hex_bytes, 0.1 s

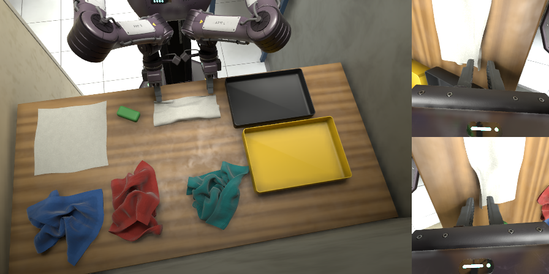R -149 980 505, 8 85 -52, 12 -53 -84, 22. L 49 979 544, 8 85 -52, -13 53 84, 22. Base. Camera 1012, 3 94 33, 100 -3 0

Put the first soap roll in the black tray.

800800800800800800CCE8098097FC7E47FC807CC5800800800
